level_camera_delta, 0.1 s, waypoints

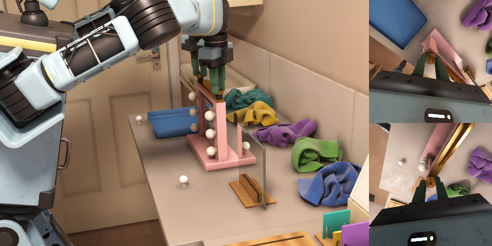R 73 344 1245, 1 100 -1, 55 0 83, 24. L 28 346 1454, 0 100 0, 69 0 -72, 25. Base. Camera 586, -2 33 94, 100 6 0

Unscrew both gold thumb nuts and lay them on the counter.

R500500501499396501476 L499500500500397500475 B499501500
